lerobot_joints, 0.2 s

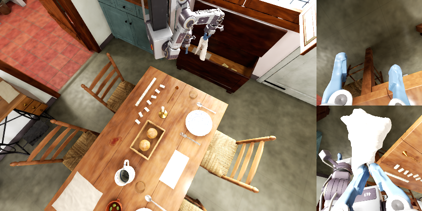R joints 166 -2 6 97 -16 -82 22, 344 -165 1089, -24 1 -97, -1 -100 0, 1. L joints 120 -10 72 109 59 -21 30, 250 -45 875, 0 0 -100, 0 -100 0, 72. Torso joints 418. Base. Camera -234 -913 1927, 5 34 -94, 96 -28 -5
{"right_j1.pos": 166.0, "right_j2.pos": -1.8, "right_j3.pos": 5.8, "right_j4.pos": 97.5, "right_j5.pos": -15.6, "right_j6.pos": -81.9, "right_j7.pos": 21.5, "right_grip.pos": 2, "left_j1.pos": 119.6, "left_j2.pos": -10.3, "left_j3.pos": 72.4, "left_j4.pos": 108.6, "left_j5.pos": 59.0, "left_j6.pos": -20.5, "left_j7.pos": 30.0, "left_grip.pos": 100, "t1.pos": 418.1, "forward.pos": 0.0, "left.pos": 0.0, "turn_left.pos": 0.0}

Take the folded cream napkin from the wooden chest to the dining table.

{"right_j1.pos": 165.8, "right_j2.pos": -1.9, "right_j3.pos": 5.8, "right_j4.pos": 97.0, "right_j5.pos": -15.5, "right_j6.pos": -82.2, "right_j7.pos": 21.5, "right_grip.pos": 0, "left_j1.pos": 119.6, "left_j2.pos": -10.2, "left_j3.pos": 72.3, "left_j4.pos": 108.5, "left_j5.pos": 58.9, "left_j6.pos": -20.6, "left_j7.pos": 29.7, "left_grip.pos": 100, "t1.pos": 418.2, "forward.pos": -23.9, "left.pos": 6.0, "turn_left.pos": -3.1}
